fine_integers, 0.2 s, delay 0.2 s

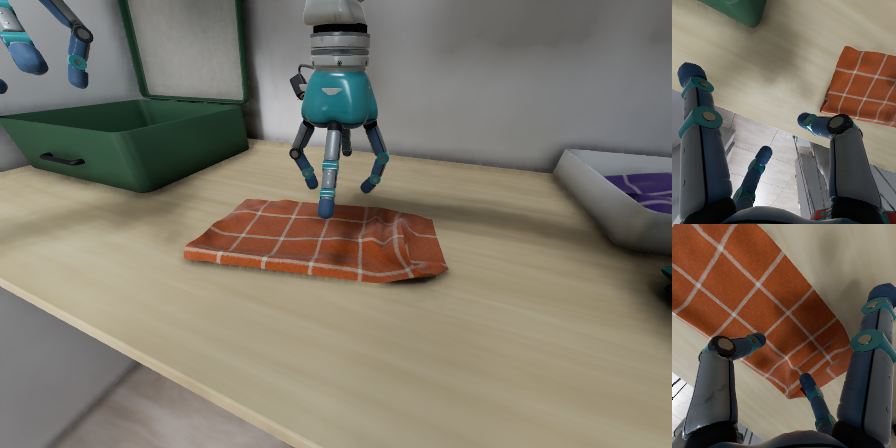R 463 24 880, 0 0 -100, -7 -100 0, 57, tips 0 -35 123, 97 0 108, 0 35 123, -96 0 108. L 427 329 1001, 0 -1 -100, 79 -61 0, 44, tips 0 29 123, 94 0 111, 0 -29 123, -96 0 108. Base. Head 4 34. Camera 166 7 1014, 83 6 -56, 7 -100 0
46255,2356,88049,31381,-1173,-68,5678,0,-3497,12326,9657,0,10826,0,3522,12324,-9643,0,10840,42711,32850,100116,28145,13808,-36,4402,0,2881,12320,9374,0,11075,0,-2861,12318,-9633,0,10845,0,0,0,714,5925

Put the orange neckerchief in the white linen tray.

45674,4254,87635,31401,-1173,-49,5665,0,-3546,12323,9579,0,10872,0,3487,12318,-9625,0,10808,42440,33190,100283,27776,14542,-46,4386,0,2877,12324,9674,0,10776,0,-2846,12321,-9661,0,10819,-1,1,-1,714,5917
